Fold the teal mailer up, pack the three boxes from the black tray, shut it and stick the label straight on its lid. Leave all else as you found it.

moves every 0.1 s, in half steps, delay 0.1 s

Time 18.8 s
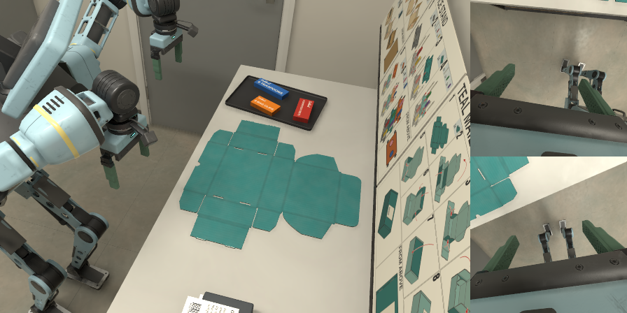C543 R446673417499600500459500409110e390637368 L457673531500600500459500409110e405633587

hold
R500494500e511516497 L500494500
R498480499e526536495 L499480502e507494506
R500470500e529536500 L500470500e512488508
R502470501e525524505 L500470500e509482505
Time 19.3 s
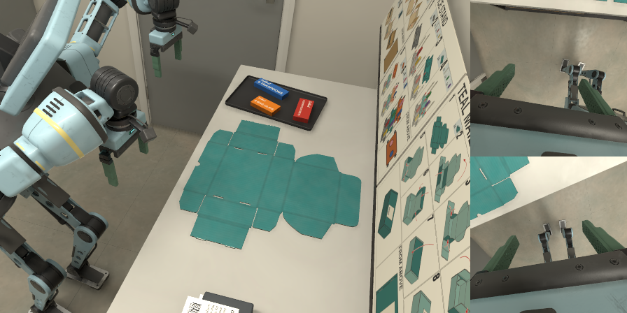C543 R446670417499600500459500409110e392641368 L456670531500600500459500409110e406632587

R500482500e519520508 L500480500e508488502
Re510516503
hold
R500500500
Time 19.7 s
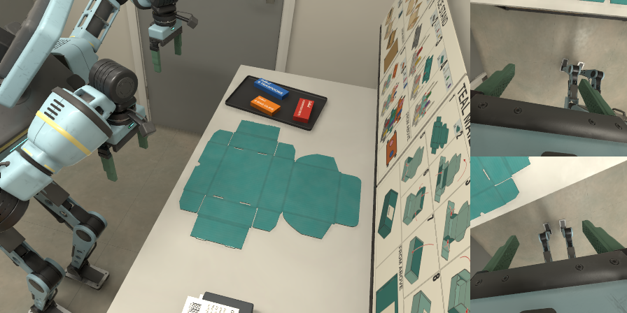C543 R446667417499600500459500409110e397645369 L457666531500600500459500409110e408630588

L500500500
hold
B501501501
B504505502
R502500501 B508510505
B513516508
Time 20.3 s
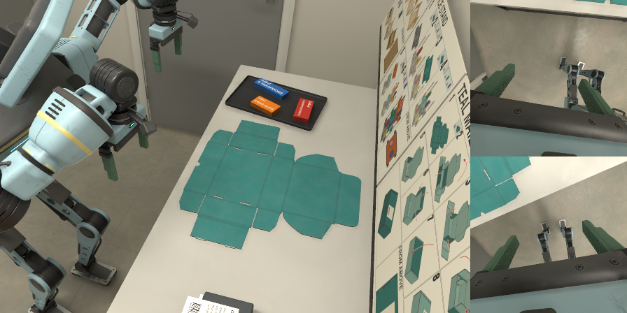C543 R448667418499600500459500409110e400645370 L457666532500600500459501409110e409630590

B518521510
B522526512
B524530514
B526533515
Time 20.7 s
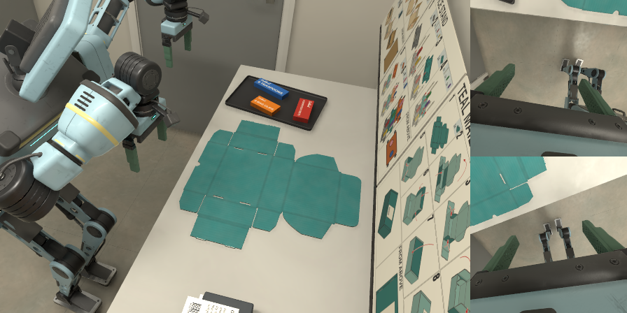C543 R462667427499600500462500407110e416645379 L467666542500600500462500407110e418630599

B528534516
B529536517
B529536517
B528535517
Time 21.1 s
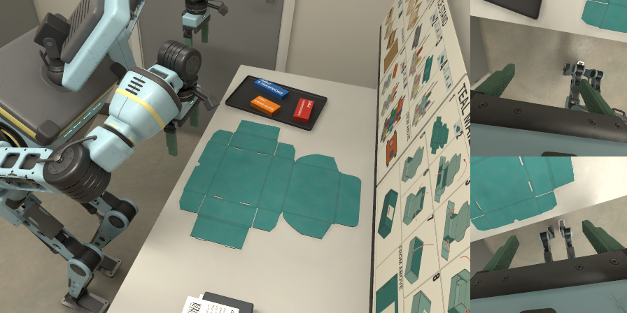C543 R481667443499600500467500406110e439645393 L482666557500600500467500406110e429630612

B527533516
B524530514
B522527513
B518523511
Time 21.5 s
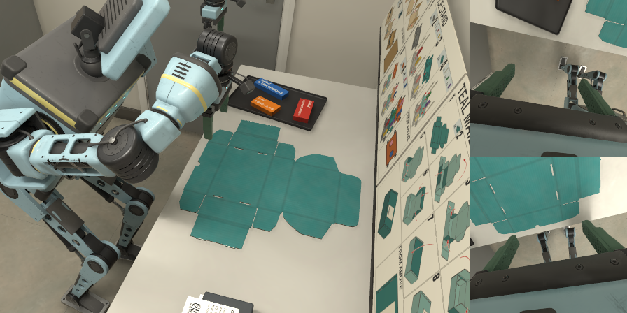C543 R497667457499600500471500404110e454645403 L493666571500600500471500404110e437630621

B514518509
B510512506
B506506503
hold
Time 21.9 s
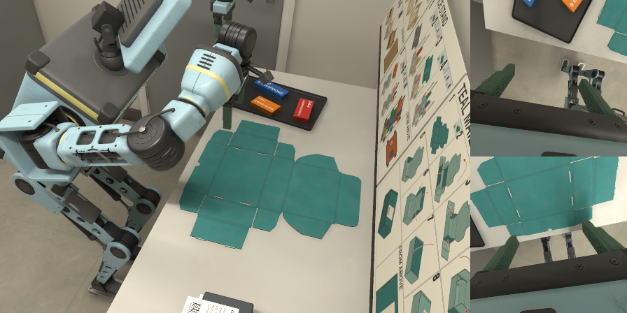C543 R508667467499600500474500403110e466645411 L500666581500600500474500404110e442630629

hold
hold
hold
hold
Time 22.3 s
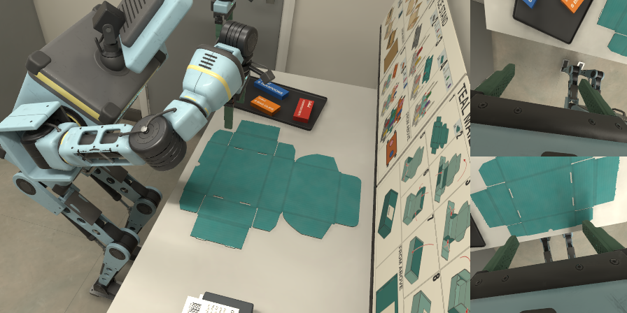C543 R507667466499600500474500403110e466645411 L499666580500600500474500404110e442630629

hold
hold
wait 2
L503504503498498499500
L505508506494498498500
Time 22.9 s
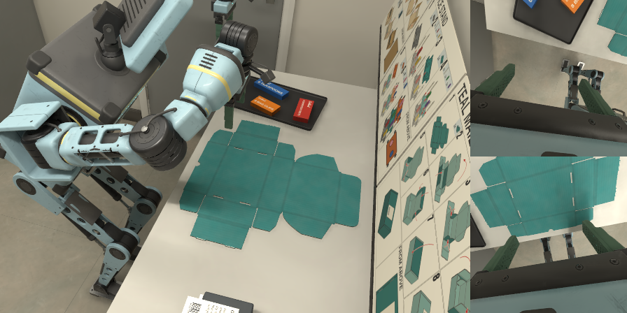C543 R508667466499600500474500403110e466645411 L500666581500600500474500403110e442630629

L508512507490496499500e497520512
L510518507488496499500e496524513
L512522508486496498500e499534518
L517526507484494497500e500540521
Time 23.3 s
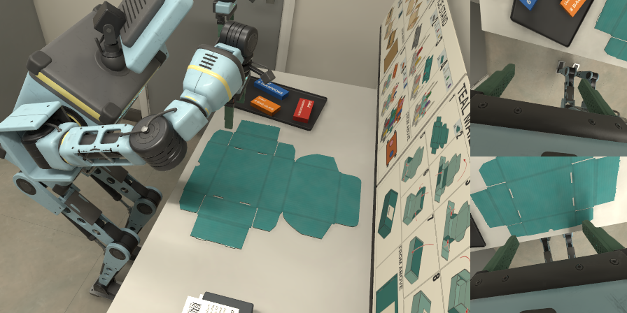C543 R508667466499600500474500403110e466645411 L501670582502600492477493403110e442636633

L519532506480494498500e500546521
L523536500478494498500
L526540495478496498500
L529544488475496499500
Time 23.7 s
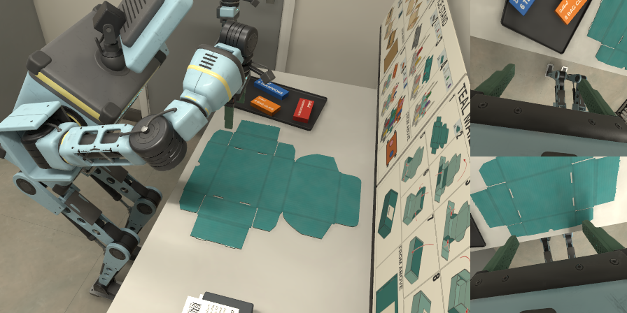C543 R508667466499600500474500403110e466645411 L506677583504597477481478404110e443648637

L531548480475498499500e521568513
L534550468475500499500e527568508
L536550456473502498500e535570502
L537548444475504499500e543570494
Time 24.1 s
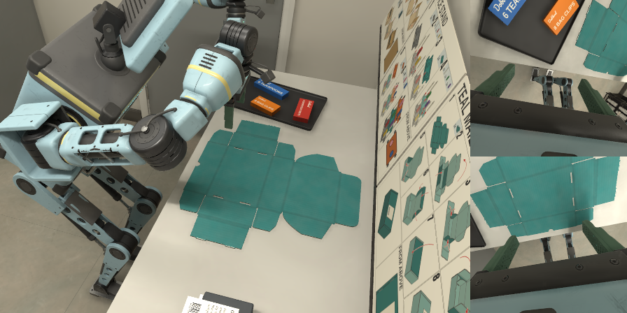C543 R508667466499600500474500403110e466645411 L513688577505591459481460410110e449663639

L537544432477506500500e552566486
L533542424481508501500e558560482
L528538419485510502500e560548474
L525532416491510503500e567538465
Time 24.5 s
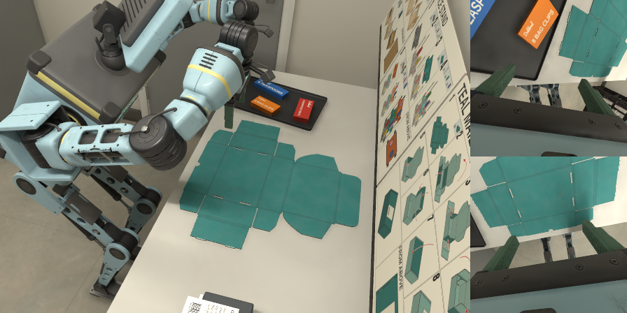C543 R508667466499600500474500403110e466645411 L521698562502583445477446419110e462677634

L520528418496510505500e568528460
L516522424503510505500e567518455
L512518431509508505500e567506451
L509514440515506506500e563496450
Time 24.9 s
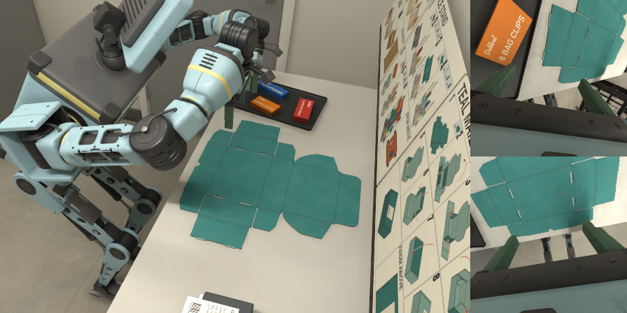C543 R508667466499600500474500403110e466645411 L525703546494582443473444422110e473681627

L508510450519506506500e559488449
L507504456522504502500e552476453
L509502463525502499500e548470452
L509498469526500497500e544468450
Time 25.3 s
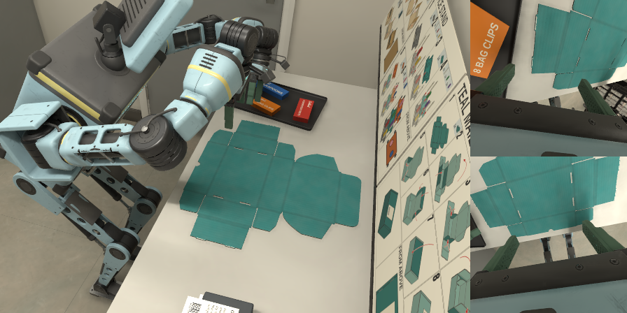C543 R508667466499600500474500403110e466645411 L527706533489590458471456415110e489677614

L510494474526500497500e536464454
L510492480524500497500e528460460
L510492486523498494500e523466465
L509492490523496494500e521468464
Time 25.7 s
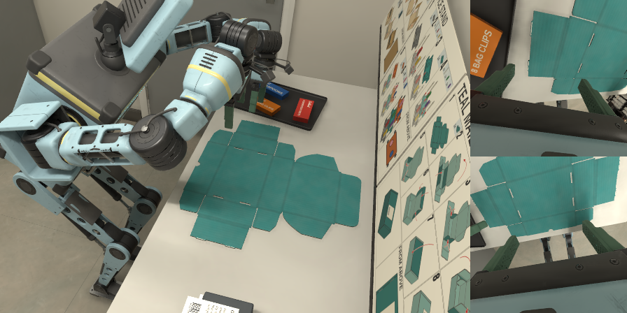C543 R508667466499600500474500403110e466645411 L529704528491597476471474408110e496669604

L509490490519496493500e515466471
L511490493517498492500e511470476
L507492496514498494500e510480480
L505492497509498497500e504484487
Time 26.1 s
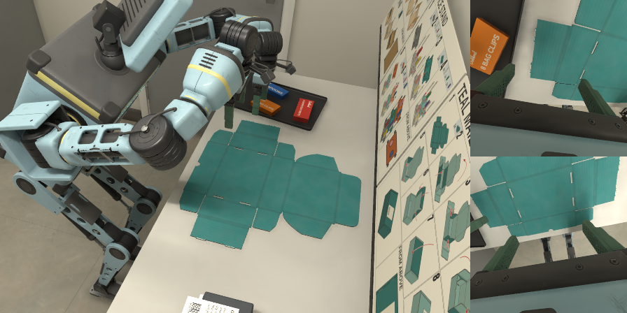C543 R508667466499600500474500403110e466645411 L531703526496599490472489405110e499663598

L502494499505498497500
L502498501
hold
hold
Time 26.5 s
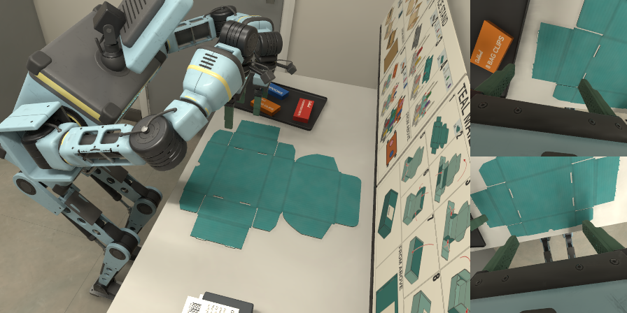C543 R508667466499600500474500403110e466645411 L532701526498600493473493404110e499661597

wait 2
R499500502502500501500
R498502506504500501500
R499502512506502502500e497496497
R497502518510502503500e497494497
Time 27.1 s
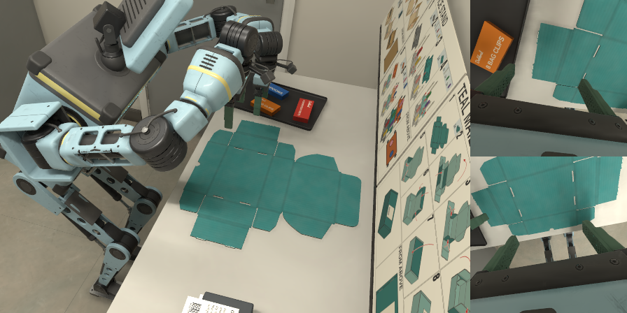C543 R507667468498600503473502404110e466645411 L532701526498600493473493404110e499661598

R493502523514504502500e499500496
R492504527518504503500e500502494
R493502531519506506500e498502493
R491500537522508509500e499502496
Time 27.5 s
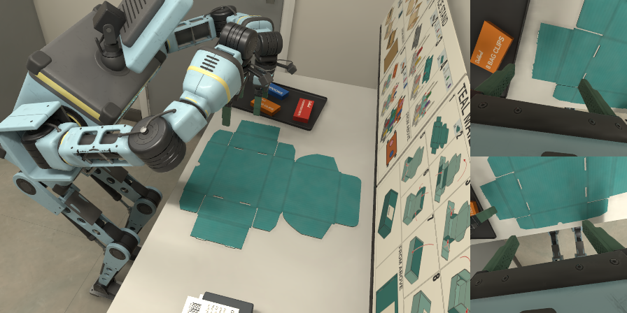C543 R506668474496599515470513406110e465645410 L532701526498600493473493404110e499661598

R488498542524508509500e498502493
R484494545528510510500e497500491
R483490549531512513500e495500488
R482484553533514516500e497502491
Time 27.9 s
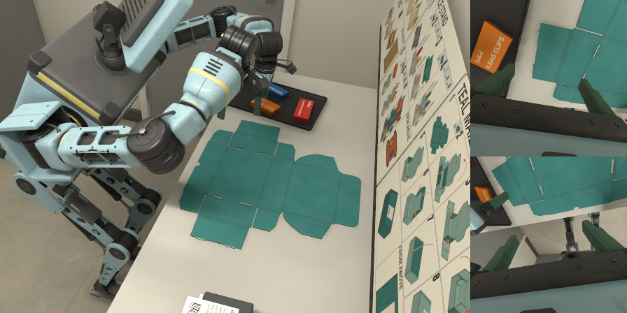C543 R503667484490593536461529413110e465645408 L532702526498600493473493404110e499661598

R482478555534516518500e497502491
R482474555537518522500e496504486
R484464556540520526500e494500486
R486458554541524531500e494502486
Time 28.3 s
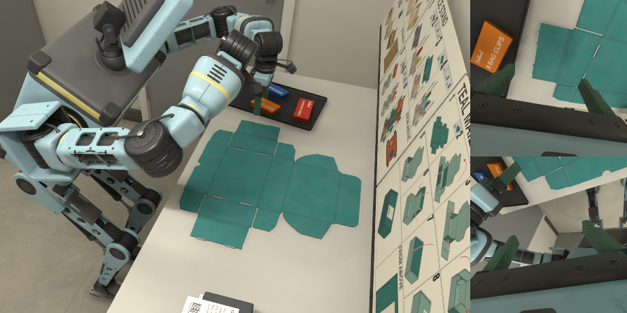C543 R499662494484580558446542427110e464645406 L532701526498600493473493404110e499661598

R491450552542526535500e494502486
R496444549542528540500e494508484
R502436542544530542500e494504484
R511434534543532546500e492502483
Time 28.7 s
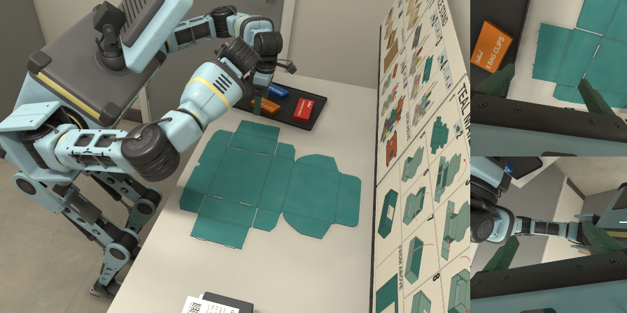C543 R498648507480548586418540459110e463646403 L532701526498600493473493404110e499661598

R521430527541534552500e494502486
R533434522540536556500e494504486
R540442518539536558500e493500488
R548456514535536558500e492492491
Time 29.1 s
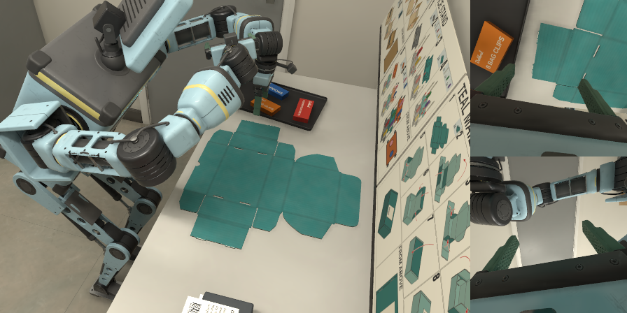C543 R503635512491518598402514488110e462646400 L532701526498600493473493404110e499661598

R554474514529538559500e493488496
R559494513522540559500e494484500
R564512509518542560500e493478504
R571518500516544557500e489470507
